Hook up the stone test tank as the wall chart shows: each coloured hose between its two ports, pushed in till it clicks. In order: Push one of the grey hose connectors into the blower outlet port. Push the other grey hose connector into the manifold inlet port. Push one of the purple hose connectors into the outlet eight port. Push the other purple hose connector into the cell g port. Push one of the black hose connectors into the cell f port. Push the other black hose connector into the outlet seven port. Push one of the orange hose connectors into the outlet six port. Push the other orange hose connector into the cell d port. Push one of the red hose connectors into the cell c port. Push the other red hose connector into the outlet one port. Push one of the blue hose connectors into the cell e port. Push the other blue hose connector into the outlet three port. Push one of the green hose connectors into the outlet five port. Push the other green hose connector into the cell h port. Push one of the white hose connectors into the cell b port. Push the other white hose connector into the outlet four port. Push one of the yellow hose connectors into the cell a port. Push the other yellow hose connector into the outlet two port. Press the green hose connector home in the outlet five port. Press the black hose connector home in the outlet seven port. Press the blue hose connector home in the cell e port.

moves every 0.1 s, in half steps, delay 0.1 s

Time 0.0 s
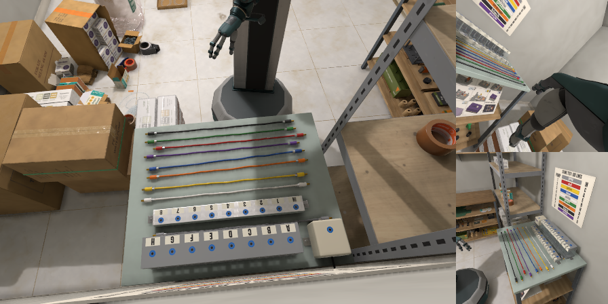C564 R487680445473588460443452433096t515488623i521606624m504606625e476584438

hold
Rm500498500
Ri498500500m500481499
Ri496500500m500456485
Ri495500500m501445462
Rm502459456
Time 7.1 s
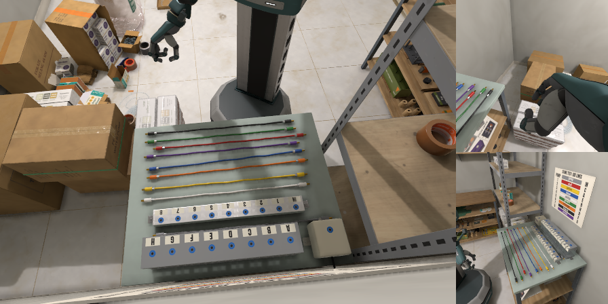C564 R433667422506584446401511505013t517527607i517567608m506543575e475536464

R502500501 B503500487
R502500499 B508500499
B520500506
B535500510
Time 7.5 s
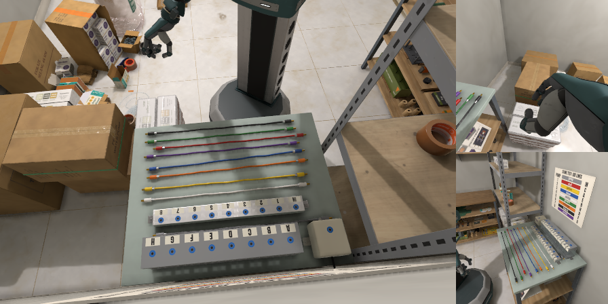C564 R430667424504584446401511509013t517527607i517567608m506543575e473536464

B548500513
B556501515
B559501516
B557501515
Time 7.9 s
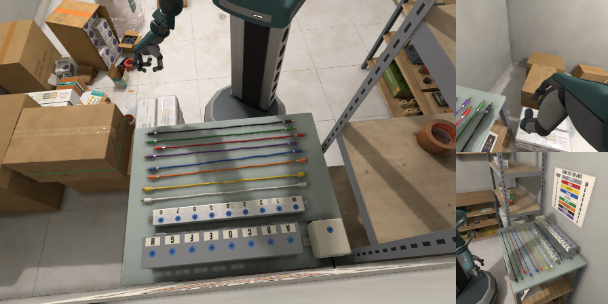C564 R422667401506584446401511505013t517527607i517567608m506543575e462536440

B550501513
B539500510
B526500505
B511500504
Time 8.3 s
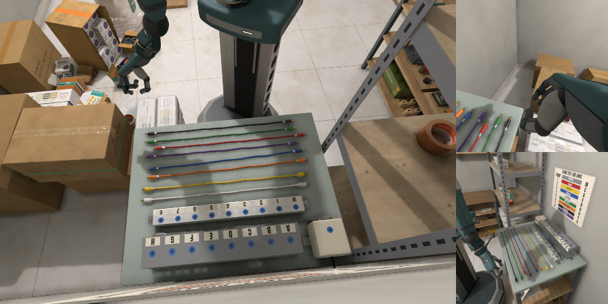C564 R416667382508584447401511502013t517527607i517567608m506543575e456536425

B501500510
B498500522
R502498499 B499500538
R501500496 B499500552
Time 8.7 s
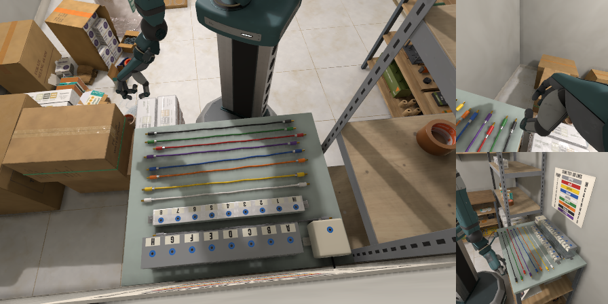C564 R419667376511584447401511497013t517527607i517567608m506543575e459536420

B499500563
R502500501 B499500570
B499500572
B499500572
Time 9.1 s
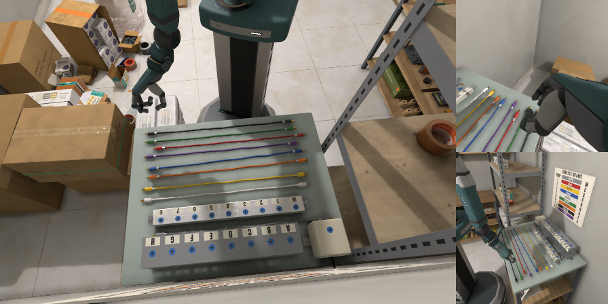C564 R436667364519584449403511480013t517527607i517567608m506543575e466536414

B499500568
B499500560
B499500549
B500500536
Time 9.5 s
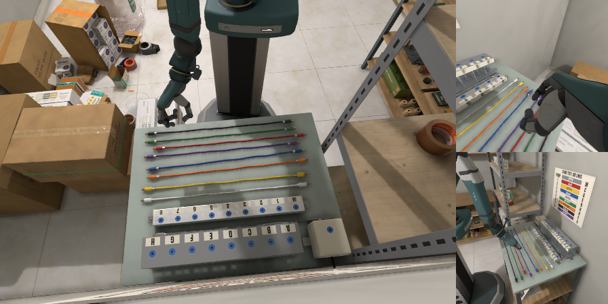C564 R460667352530584455409511460013t517527607i517567608m506543575e480536408

B500500520
R498500501
hold
hold
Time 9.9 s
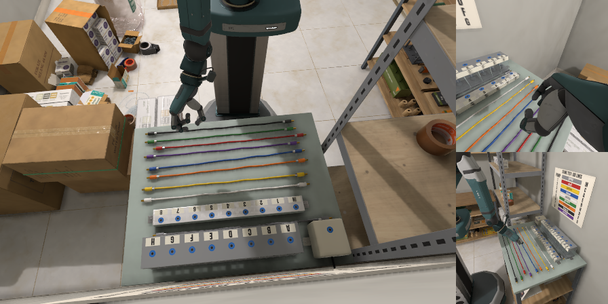C564 R466667350532584457411511455013t517527607i517567608m506543575e482536407

hold
hold
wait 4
R499500498
R501500498
